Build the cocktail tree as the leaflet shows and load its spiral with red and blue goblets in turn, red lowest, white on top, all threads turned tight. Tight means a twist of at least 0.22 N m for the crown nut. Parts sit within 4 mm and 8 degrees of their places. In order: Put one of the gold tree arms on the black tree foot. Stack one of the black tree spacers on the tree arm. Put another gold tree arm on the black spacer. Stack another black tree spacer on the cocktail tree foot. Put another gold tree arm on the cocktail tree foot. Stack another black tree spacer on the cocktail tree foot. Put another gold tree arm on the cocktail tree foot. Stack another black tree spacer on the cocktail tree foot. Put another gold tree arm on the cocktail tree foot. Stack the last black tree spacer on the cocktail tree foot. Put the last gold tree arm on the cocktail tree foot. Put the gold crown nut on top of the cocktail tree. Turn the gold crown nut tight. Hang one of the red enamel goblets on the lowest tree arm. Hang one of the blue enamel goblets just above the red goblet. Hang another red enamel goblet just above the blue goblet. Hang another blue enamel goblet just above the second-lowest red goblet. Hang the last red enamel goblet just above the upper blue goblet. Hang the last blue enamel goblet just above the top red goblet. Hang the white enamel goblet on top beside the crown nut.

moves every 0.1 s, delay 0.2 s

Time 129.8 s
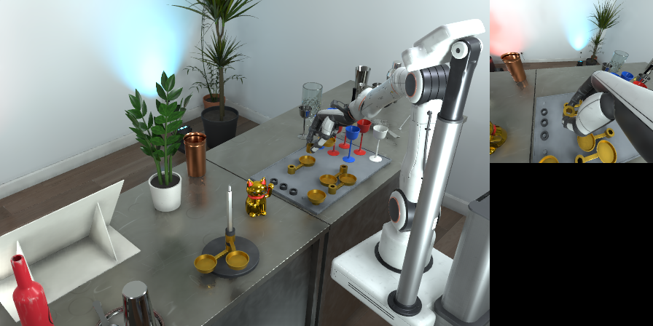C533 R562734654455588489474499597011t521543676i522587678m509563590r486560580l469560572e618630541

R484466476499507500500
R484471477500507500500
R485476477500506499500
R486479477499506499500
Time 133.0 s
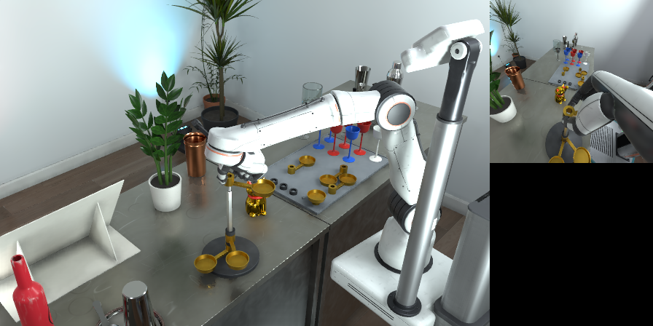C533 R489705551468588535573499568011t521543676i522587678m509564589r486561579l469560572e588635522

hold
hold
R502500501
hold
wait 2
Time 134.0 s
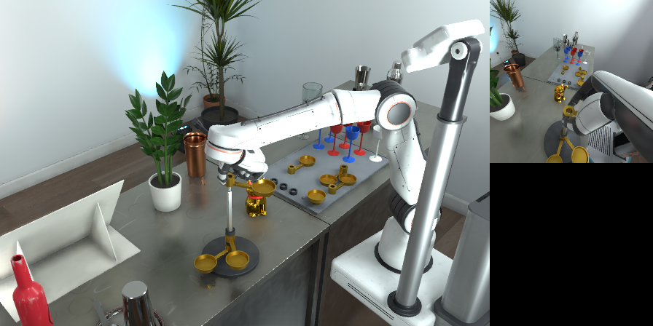C533 R489705552469590532573500569011t521543676i522587678m509564589r486561579l469560572e588635523

R502511501
R502508501
R502504500499500500500
R502501500
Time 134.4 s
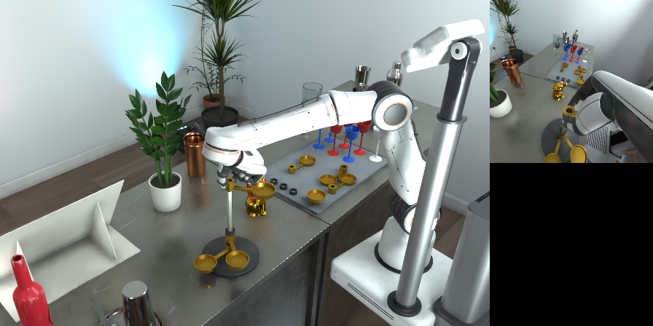C533 R489709552471591530573500569011t521543676i522587678m509564589r486561579l469560572e587636523

hold
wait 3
R501500501
R501502501
R501504501
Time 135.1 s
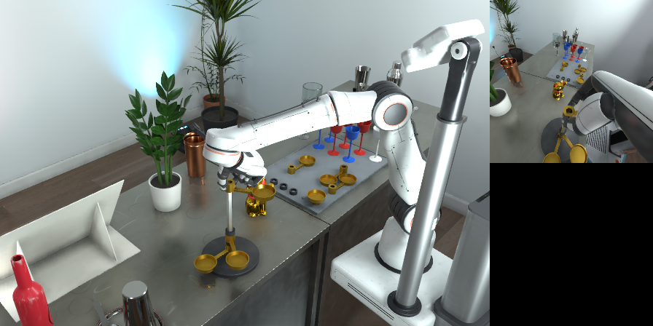C533 R489710552471591529573501569011t521543676i522587678m509564589r486561579l469560572e587636523

R501505500
R502505500
R502503500
hold
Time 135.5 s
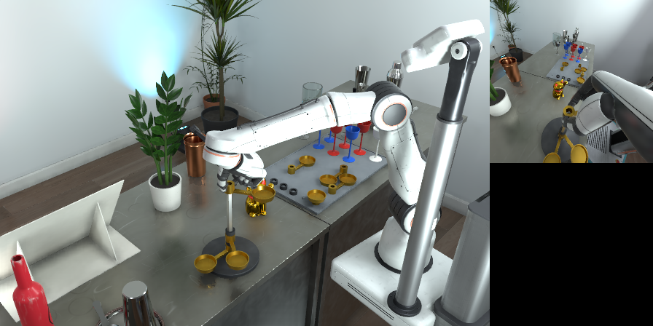C533 R489712552471591529573501569011t521543676i522587678m509564589r486561579l469560572e586636523

hold
R501506500
R501514500
R502520501
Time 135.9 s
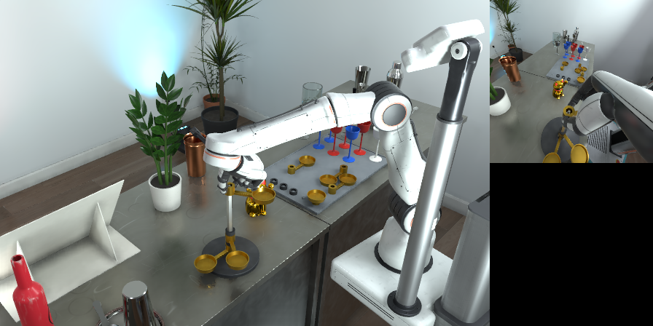C533 R489713552471591529573501569011t521543676i522587678m509564589r486561579l469560572e586636523

R502522501
R502527501
R502531501
R502532500
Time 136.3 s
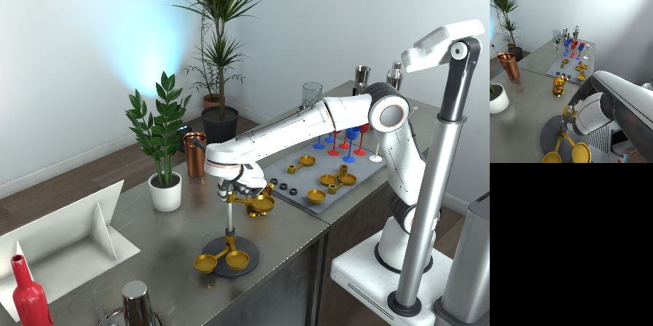C533 R489722552471591530573501569011t521543676i522587678m509564589r486561579l469560572e584637523

R502533501
R502530501
R502526501
R503521501
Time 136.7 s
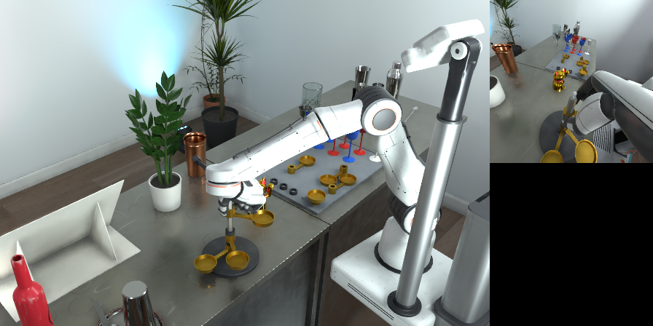C533 R488738552471591530573501569011t522543676i522587678m509564589r486561579l469560572e578640522

R502517501
R502512501
R502509501500500500500t501521494i503481494
R502505501t500507498i501493498
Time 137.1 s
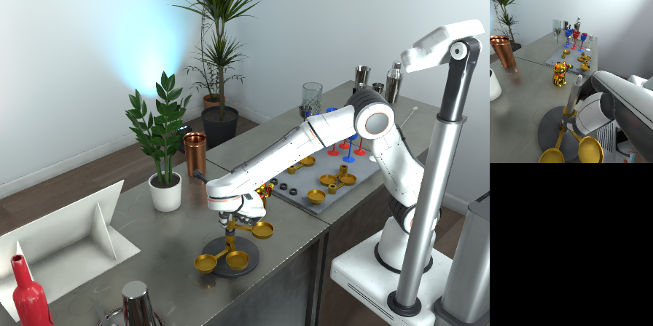C533 R488746552471591530572501569011t522543676i522587678m509564589r486561579l469560572e576641521

Rt500499500i500501500
R502500501t500499500i500501500
Rt500499500i500502500
Rt500499500i499502500
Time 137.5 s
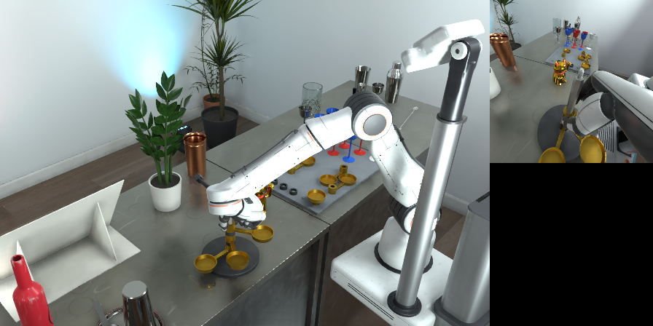C533 R489749552471591530572501569013t522541677i522588678m509564589r486561579l469560572e575642521

Rt500496500i499506500m500499502r500499502l500499502
Rt500492500i500509500m500500503r500500505
Rt500492500i500508500m500498510r500497508l501497507
Rt500497500m500499506r500499504l502496506
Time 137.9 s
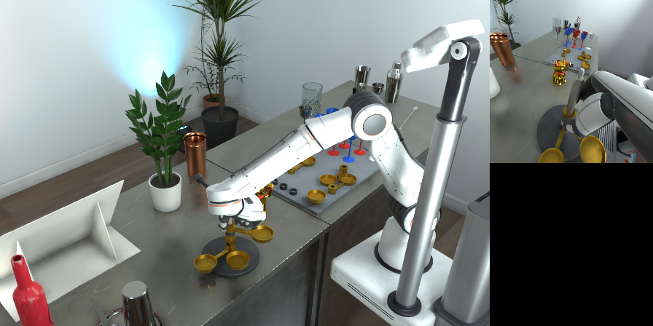C533 R489749552471591530572501569019t521538677i521593678m509564590r486561581l468559573e575642521

Rt500501500m499498511r500496506l501498507
Rm499500508r500498507l500500504
Rl500501504
Rm500501503r500500503
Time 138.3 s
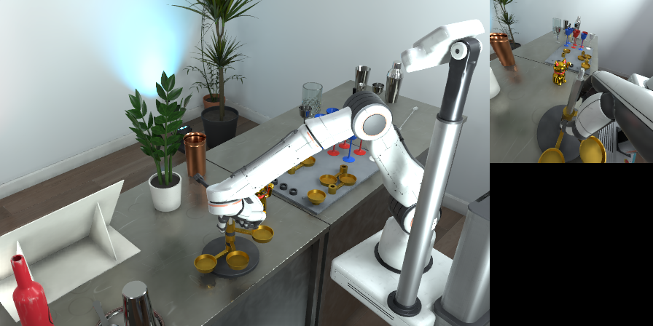C533 R489749552471591530572501569026t521533677i521599678m509561601r486557589l469556581e575642521

Rr500500501l501500502
Rl501499501
hold
R501497500
R501488500
R501476500
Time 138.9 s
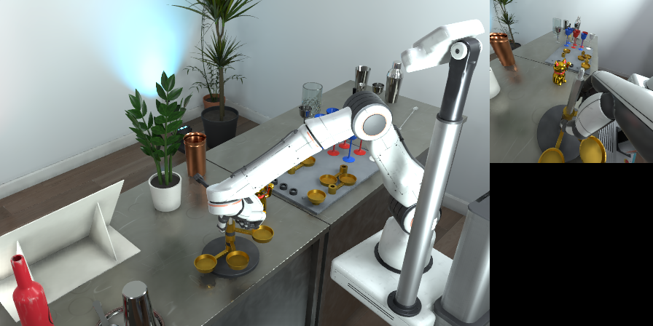C533 R489749552471591530572501569026t522534677i522600678m509562605r486557594l470555584e575642521

R501465500
R500458501
R500450501
R501444501
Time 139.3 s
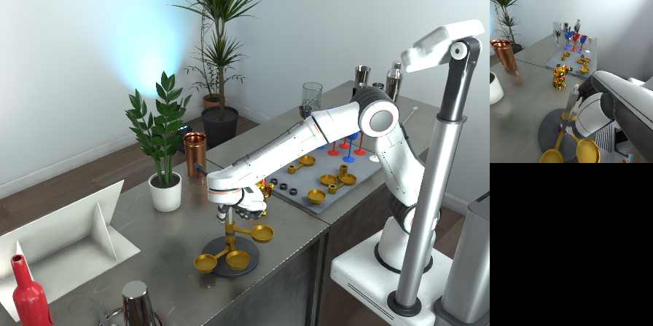C533 R489737552471591529572501569026t522534677i522600678m509562605r486557594l470555584e579639522

R501441500
R501441503
R507447514
R514457527501500500500
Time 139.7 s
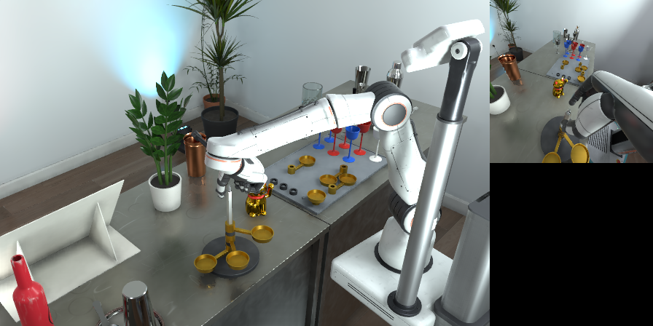C533 R489713552471591529572501569026t522534677i522600678m509562605r486557594l470555584e586636523

R521478541500498499500
R526498550499495498500
R528511554498493497500
R529515553497492497500
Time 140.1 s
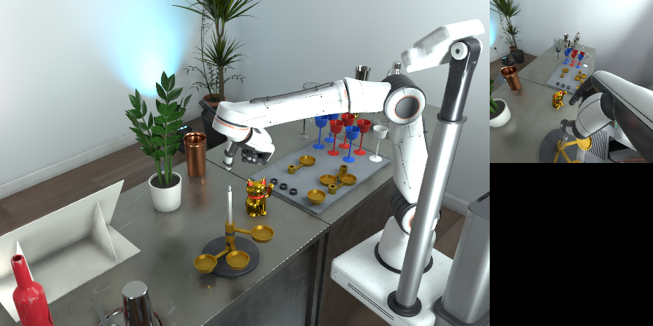C533 R496699565471592527570501571026t522534677i522600678m509562605r486557594l470555584e595633527

R528518552497490496500
R528521553498489495500
R527522551498489495500
R526524551497488495500
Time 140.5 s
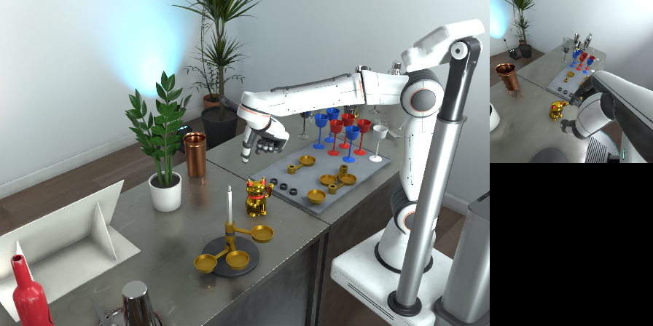C533 R507706588473594519559501580026t522534677i522600678m509562605r486557594l470555584e608630530

R525525551498487495500
R525527550498487494500
R525528548499487494500
R524531548499487494500
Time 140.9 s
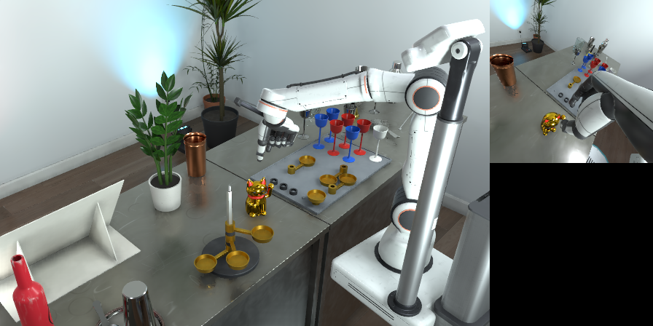C533 R519719612480598507541502591026t522534677i522600678m509562605r486557594l470555584e613629532

R523534546500487494500
R522536544500488495500
R521539541500488495500
R520542537501489495500
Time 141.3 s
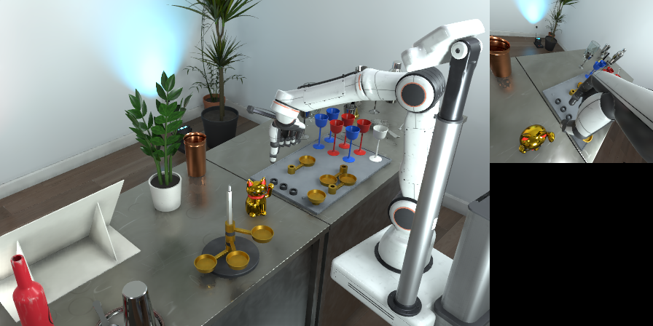C533 R528732630487599502523501597026t522534677i522600678m509562605r486557594l470555584e610630536

R517545531502490495500
R514546525502491496500
R509542518502493497500
R506537511502494497500
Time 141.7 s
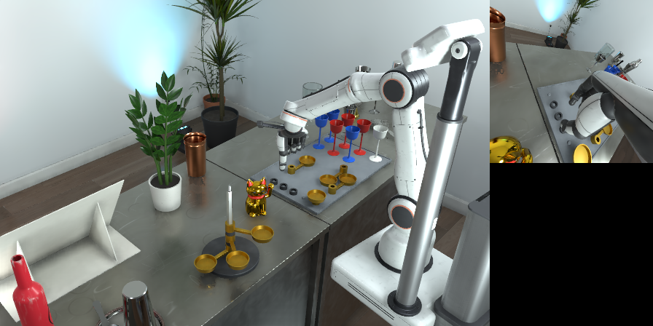C533 R536751645496600499507501600026t522534677i522600678m509562605r486557594l470555584e603633547

R504529504501496498500
R502522501501498499500
R501511500
R501503499
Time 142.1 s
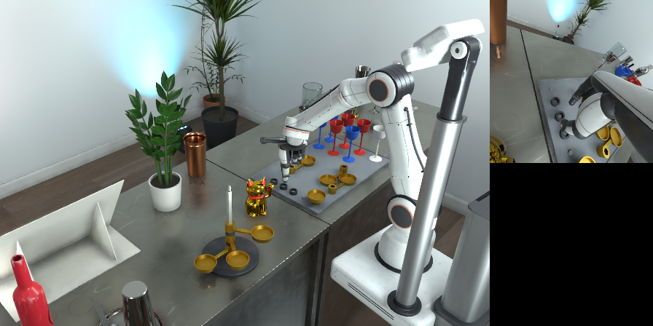C533 R538766650500600499499501600026t522534677i522600678m509562605r486557594l470555584e596637556

hold
hold
hold
hold
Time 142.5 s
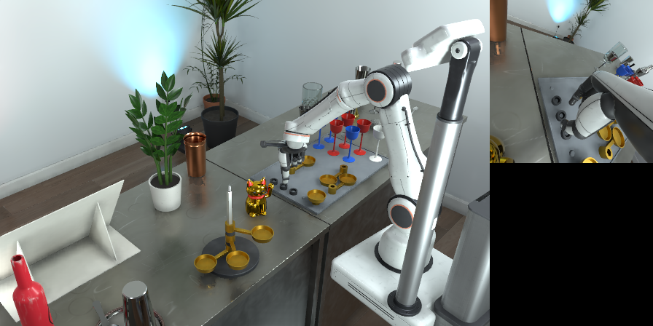C533 R538768650500600500498500600026t522534677i522600678m509562605r486557594l470555584e595637557

hold
R500499499
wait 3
R501507499501499500500
R501515499502499500500
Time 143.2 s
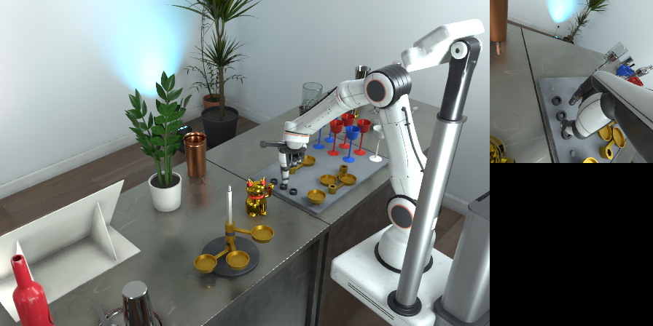C533 R538768650500600500498500600026t522534677i522600678m509562605r486557594l470555584e595637557

R501518499502500500500
R500515500t500503500i500497500
R501513499t500506500i500495500
R501510499
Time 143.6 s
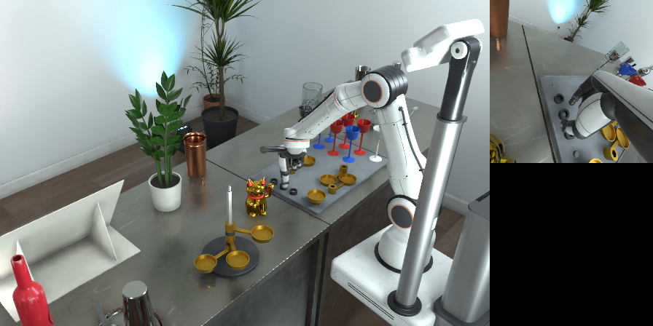C533 R538773650500600502498498600026t522534677i522600678m509562605r486557594l470555584e593639559

Rt500505500i500495500
R501501499t500505500i500495500
Rt500505500i500495500
Rt500506500i500495500
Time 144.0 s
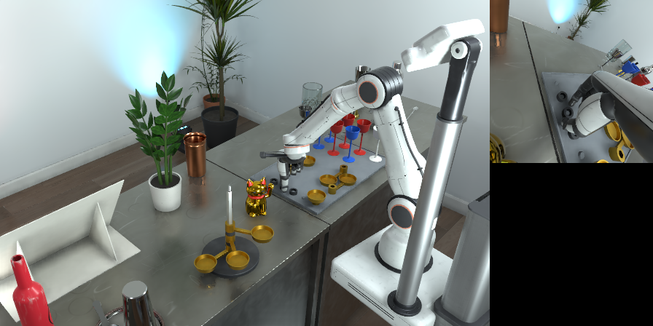C533 R537777650500600502498498600018t521539677i522595678m509562605r486557594l470555584e591640561

R502501500501500500500t500506500i500494500
Rt501503499i500498499
Rt501511497i501491497m500500498r500501498l500500499
Rt501519494i502484494m500499495r500500496l501500496
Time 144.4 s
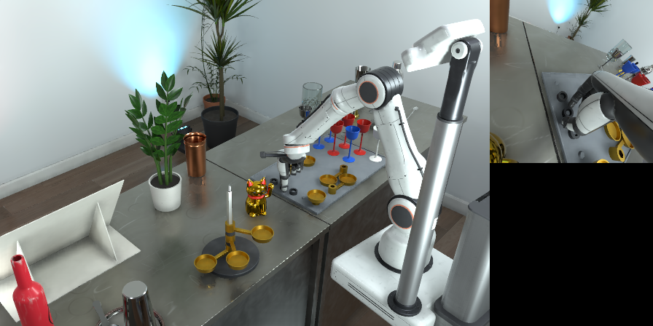C533 R537777650500600502498498600014t521541678i522590679m509562605r486557594l470555584e591640561

Rt502524493i503479494m500500495r500500496
R501501500i503480494m500500495r500500496l501501496
R501499500m500500496r500500496l501501496
R501491500m500500496r500501496
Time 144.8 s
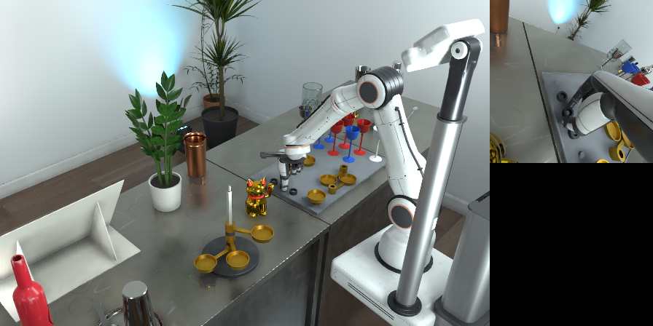C533 R537777650500600502498498600011t522543677i522589678m509562601r486557590l470556581e591640561

R501480499t501519495i502483495m500500496r500501496l500501497
R501468497t501516495i502485495m500500496r500501496l500501497
R500461494t500510497i501491497m500500496r499501496l500501497
R499454487t500512497i502489497m500500496r499501496l500501497
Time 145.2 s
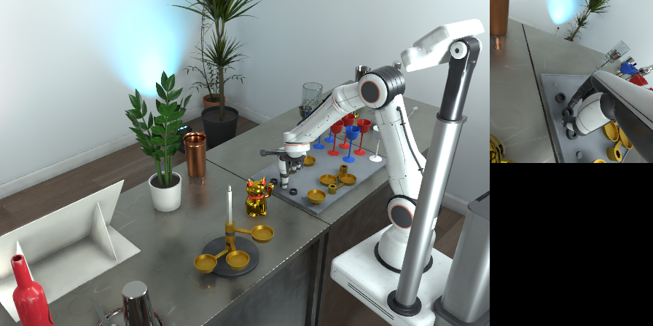C533 R537773650500600503498497600011t522543677i522589678m509562596r486557585l470557577e593639559

R499450478t500514496i502486496m500501496r499501497
R497451467499501500500t501516496i503484496r500502498l500501498
R495455458t502518495i503482495m500501498l500501499
R492461452t502520494i503480494m500501499r500502499
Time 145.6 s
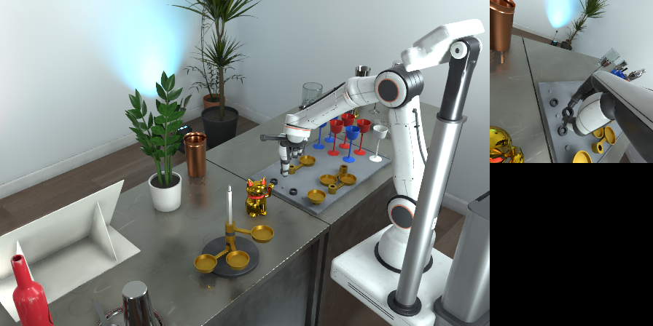C533 R537752642500600504498496600012t521543676i522590678m509563590r486558580l469558573e605632543

R490466448499500499500t502521494i503479493r499502499
R488470447
R485472446498501499500
R482474446
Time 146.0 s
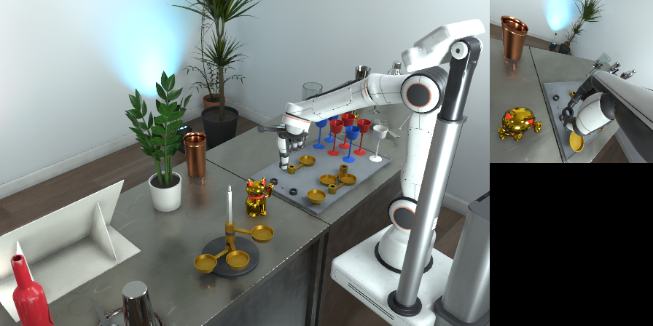C533 R534737624499600504500496600012t521543676i522589678m509564589r486560579l469559572e614629533

R480476446
R477475447497500499500
R475475448
R472476450498501499500
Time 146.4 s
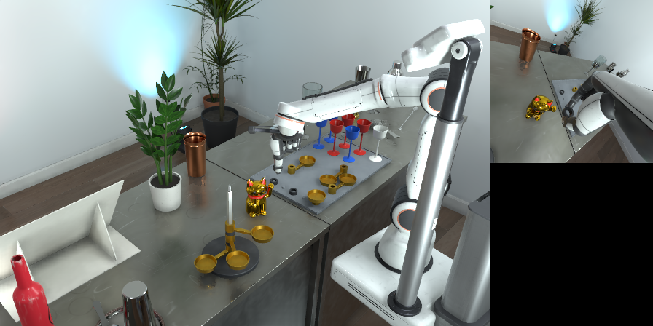C533 R526725601499600505501495600012t521543676i523589678m509564589r485561579l469559572e622629528

R471476452
R467475453
R465475455
R463476458
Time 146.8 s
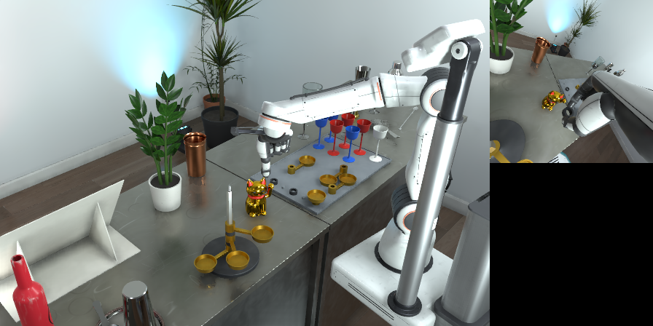C533 R514714579500600505503495600012t521543676i523589678m509564589r485561579l469559572e618629529

R463478463498500500500
R465485469
R468493476
R478503485
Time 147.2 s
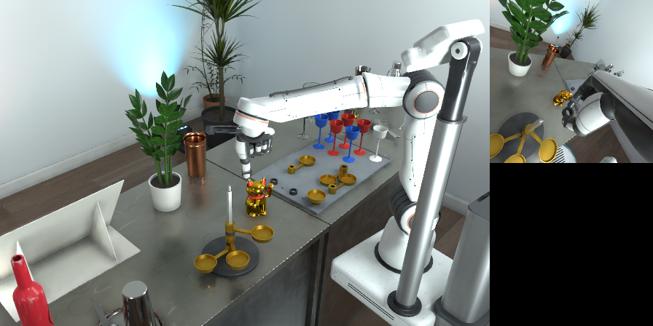C533 R499704560500600504503496600012t521543676i523589678m509564589r485561579l469559572e605630528

R488511493
R496509498
hold
hold
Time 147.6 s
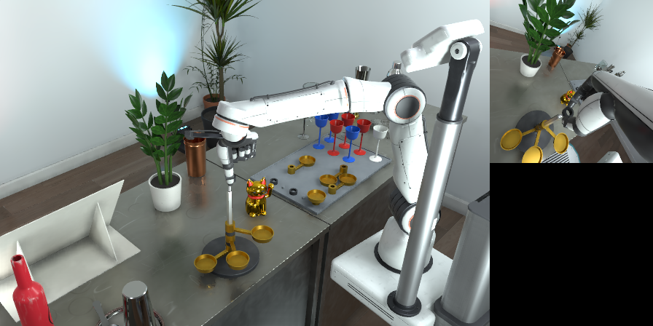C533 R488705553501600503503497600012t521543676i523589678m509564589r485561579l469559572e595633526

Rt501515496i501486495
Rt501509498i500491497m500500499
R500502499
R500506499
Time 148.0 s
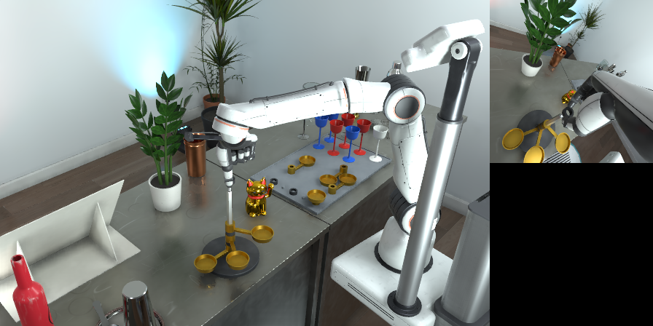C533 R488706553500600503503497600012t521543676i522589678m509564589r485561579l469559572e595633527

R500509499499500500500
R501510500
R502509500
R502507500
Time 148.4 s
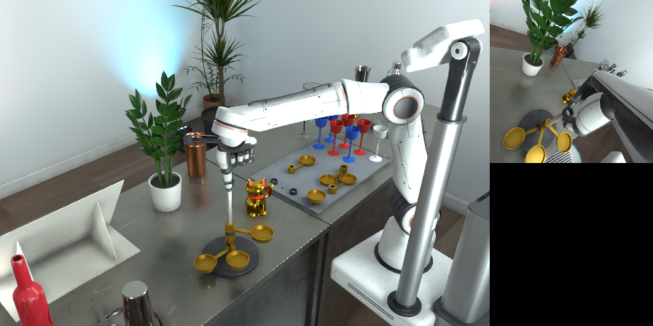C533 R488708552500600502503498600013t522543677i522590678m509564588r485561579l469559572e594633526

R501504500
hold
hold
hold
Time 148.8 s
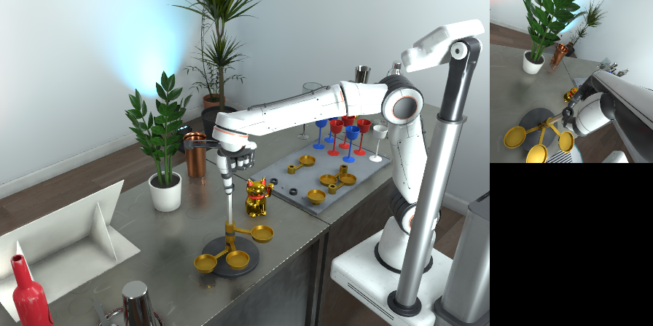C533 R488712552500600502503498600013t522543677i522590678m509564588r485561579l469559572e593633526

hold
hold
R502499501
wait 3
Rt499510498m500500501
hold
R501501501
